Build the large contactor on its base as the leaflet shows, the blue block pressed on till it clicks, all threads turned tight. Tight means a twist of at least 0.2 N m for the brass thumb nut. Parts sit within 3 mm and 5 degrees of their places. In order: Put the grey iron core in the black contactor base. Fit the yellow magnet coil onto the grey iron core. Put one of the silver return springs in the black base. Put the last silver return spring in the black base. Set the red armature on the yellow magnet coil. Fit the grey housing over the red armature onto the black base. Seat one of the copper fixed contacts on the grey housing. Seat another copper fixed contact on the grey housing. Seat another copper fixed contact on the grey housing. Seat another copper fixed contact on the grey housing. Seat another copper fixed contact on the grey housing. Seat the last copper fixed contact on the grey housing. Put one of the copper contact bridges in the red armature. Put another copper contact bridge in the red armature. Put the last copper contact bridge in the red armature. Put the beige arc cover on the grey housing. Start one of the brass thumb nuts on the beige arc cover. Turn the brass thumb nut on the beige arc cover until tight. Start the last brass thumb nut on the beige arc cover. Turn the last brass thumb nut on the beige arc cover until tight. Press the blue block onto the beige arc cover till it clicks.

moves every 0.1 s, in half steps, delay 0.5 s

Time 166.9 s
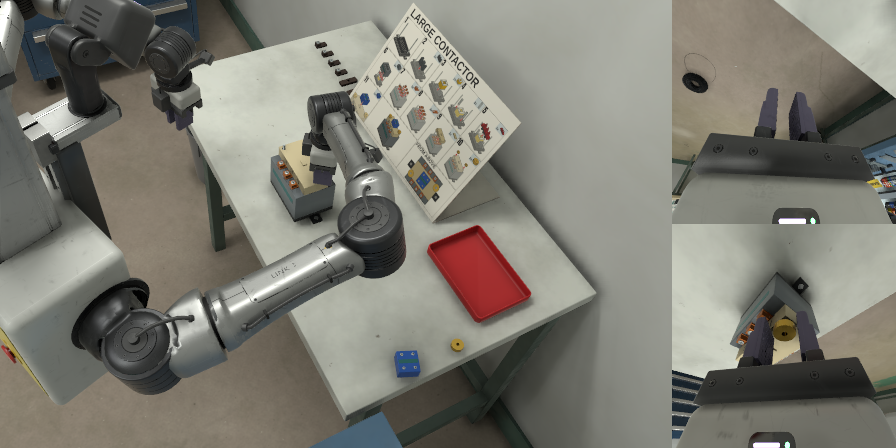C553 R519767477501600500506500400031e535709398 L442756498500600500574500433018e365698524

R500500500500380500500
R500500500500382500500e502510499
R500500500499382498500
R498498501499382498500
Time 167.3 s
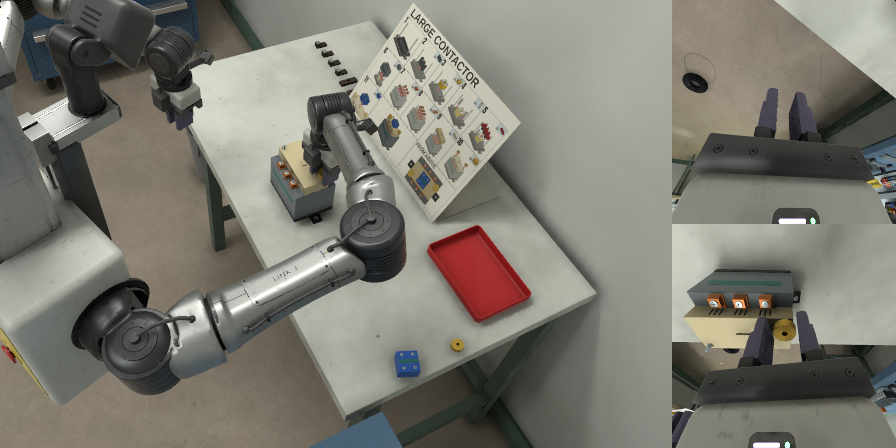C553 R519767477501600501579500438031e536711397 L442756498500600500574500433018e365698524

R498500501500380500500e501510502
R500502500500382500500
R500500500500380500500e500502500
R500500500500380500500
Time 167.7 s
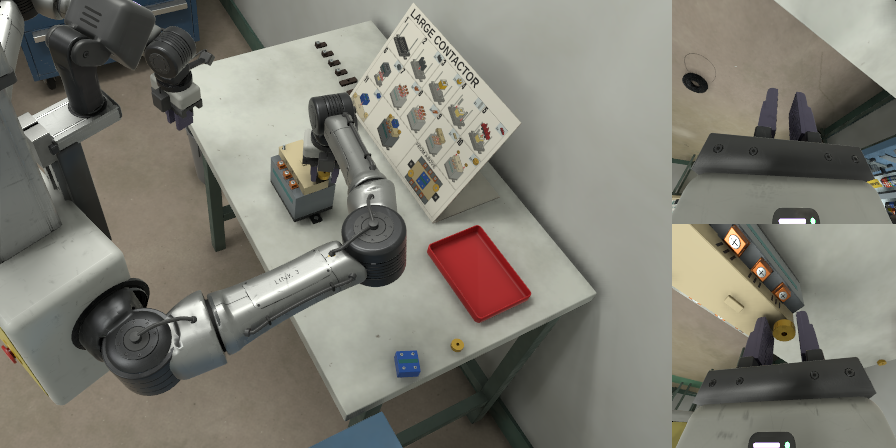C553 R519767477500600501598500518031e536713397 L442756498500600500574500433018e365699524

R500500500500380500500
R500500500500382500500e500504500
R500500500500382500500
R500500500500380500500
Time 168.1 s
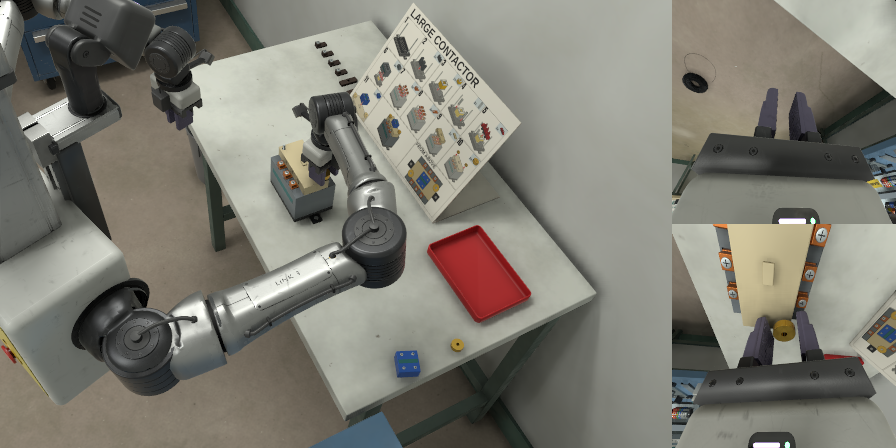C553 R519767477499600501552500585031e537715397 L442756498500600500574500433018e365699524

R500502500500380500500e500504500
R500500500500382500500
R502498499500388500481
R502500499500428500500
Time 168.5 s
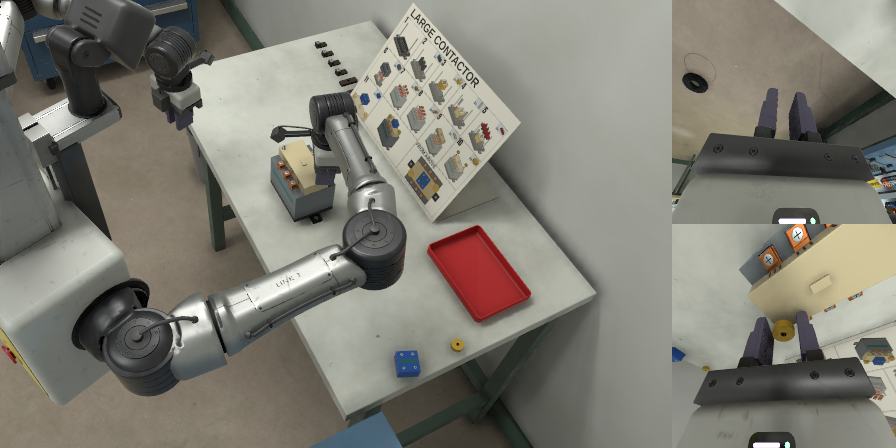C553 R519767477499600500470500596031e536716398 L442756498500600500574500433018e365699524

R500500500500472500500
hold
R500500500500500500500
hold
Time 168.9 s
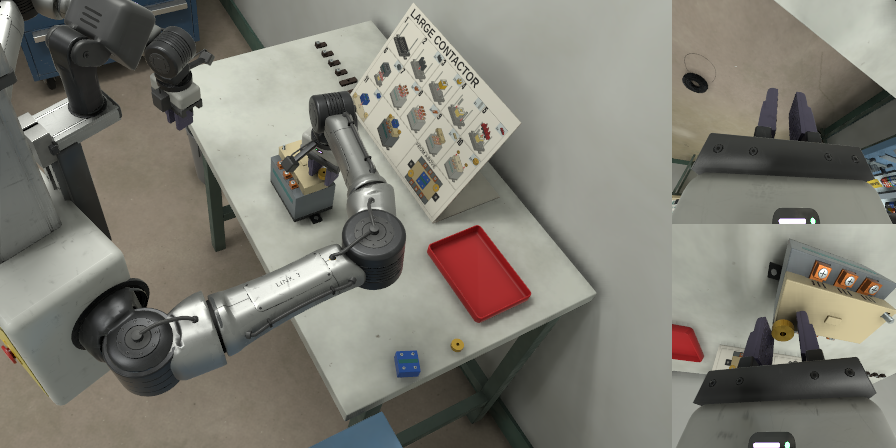C553 R519767477499600499405500533031e536717398 L442756498500600500574500433018e365699524

hold
hold
R498500501500546500500
R498500501500594500500e499492503
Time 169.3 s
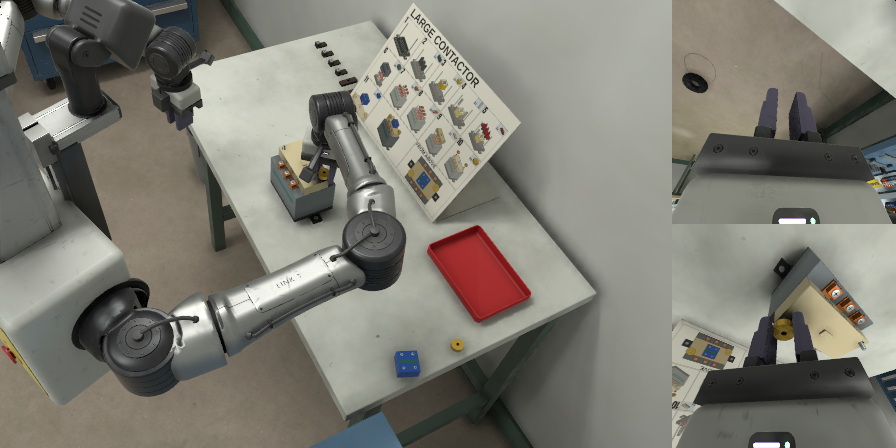C553 R519767477500600499402500521022e536718398 L442756498500600500574500433018e365699524

R498500501500618500500
R498500501500618500500
R498500501500618500500e500492496
R498500501500618500500
R498500501500620500500
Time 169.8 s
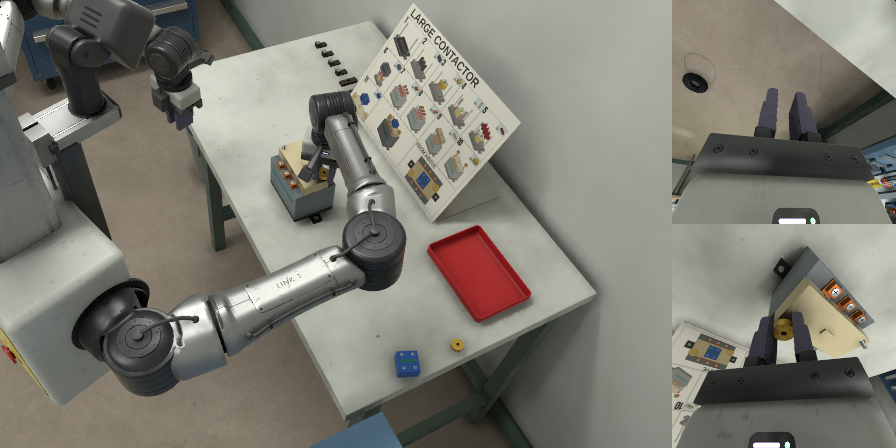C553 R519767477499600499409500540022e536717398 L442756498500600500574500433018e365698524

R498500501500620500500e500492500
R498500501500620500500
R498500501500618500500
R499500503500618500500e498490501
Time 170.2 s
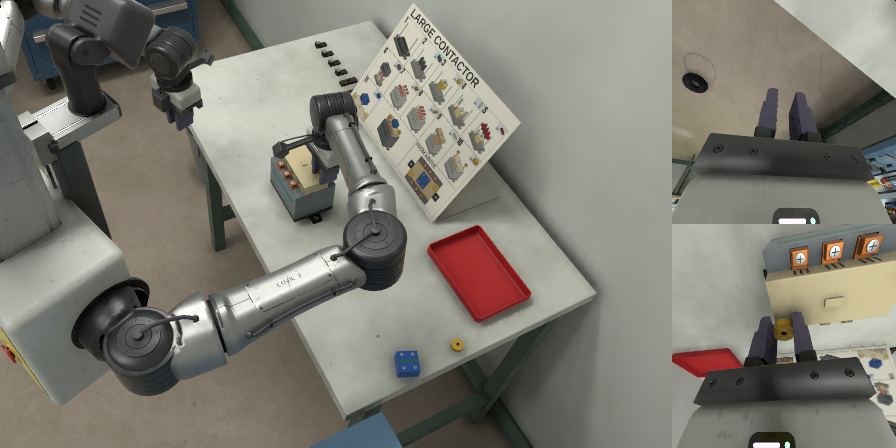C553 R519767477499600500479500598022e536716398 L442756498500600500574500433018e365699524

R499500503500620500500
R499500503500620500500
R499500503500620500500e498492501
R499500503500618500500
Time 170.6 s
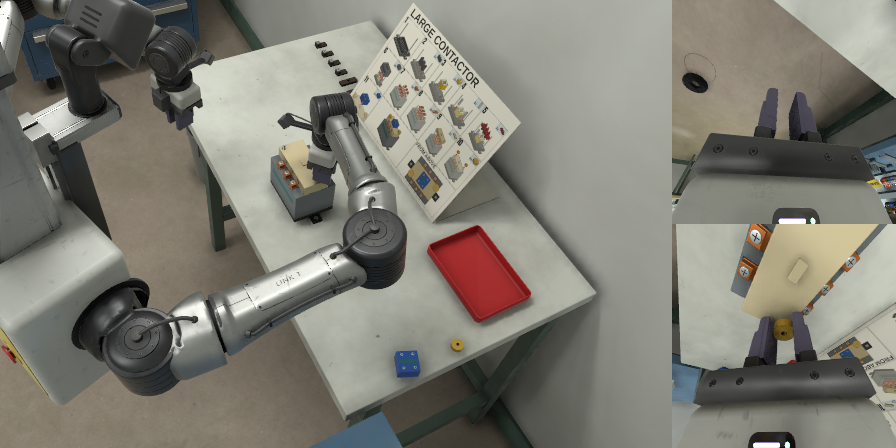C553 R519767477499600501551500586022e537715397 L442756498500600500574500433018e365698524

R499500503500618500500e496486502
R499500503500618500500
R501500502500620500500
R501500502500620500500e497490503
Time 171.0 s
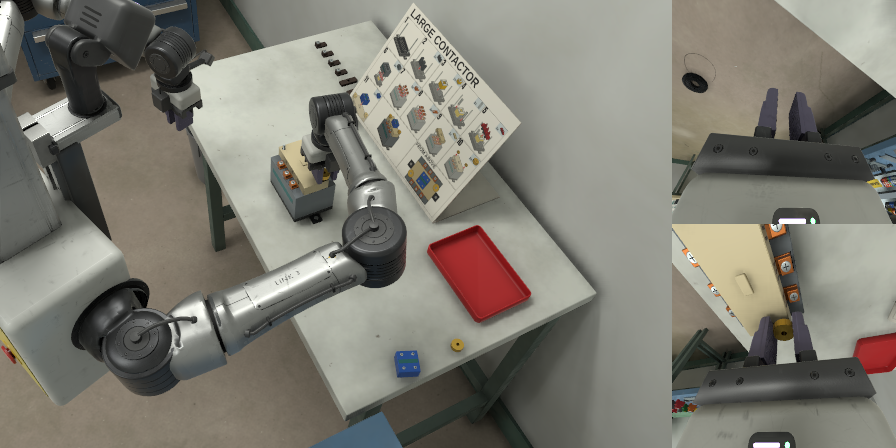C553 R519767477500600501598500519022e536713397 L442756498500600500574500433018e365698524

R501500502500620500500
R501500502500620500500e495486504
R501500502500620500500
R500500500500620500500e495482502
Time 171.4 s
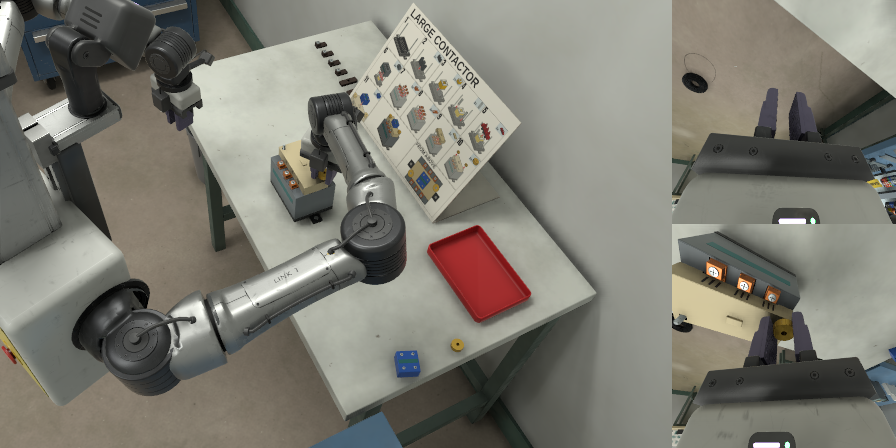C553 R519767477501600501580500439022e536711398 L442756498500600500574500433018e365699524

R500500500500618500500
R500500500500618500500
R500500500500610500510
R500500500500572500509
